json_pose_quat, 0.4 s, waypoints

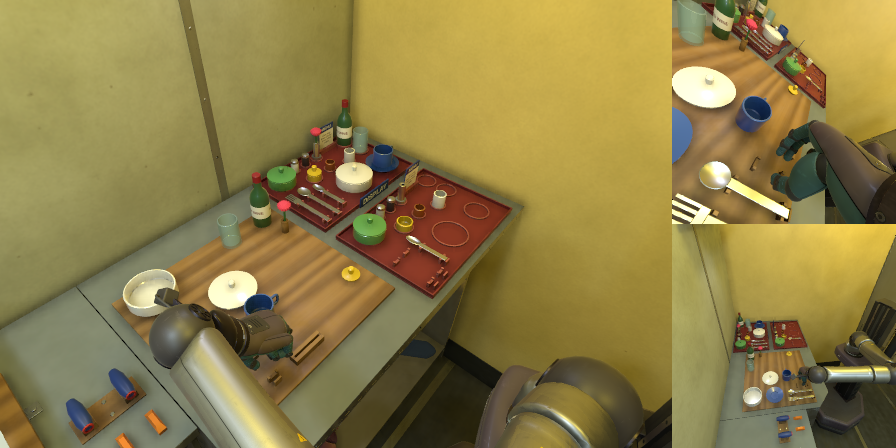R 521 42 52, 0 -2 -100, -32 -95 2, 25, tips 15 26 125, 24 67 125, 6 67 125, -10 40 66, -21 39 60. Base. Camera 256 357 707, 29 -69 -67, -92 -40 1
{"arm": {"position": [0.521, 0.042, 0.052], "rotation": [0.008, 0.987, -0.160, 0.002], "gripper": 0.025, "thumb": [0.015, 0.026, 0.125], "index": [0.024, 0.067, 0.125], "middle": [0.006, 0.067, 0.125], "ring": [-0.010, 0.040, 0.066], "little": [-0.021, 0.039, 0.060]}, "base": [0.000, 0.000, 0.000]}

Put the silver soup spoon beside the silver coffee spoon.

{"arm": {"position": [0.541, 0.083, 0.040], "rotation": [0.003, 0.988, -0.156, 0.003], "index": [0.024, 0.066, 0.125], "little": [-0.022, 0.040, 0.059]}}
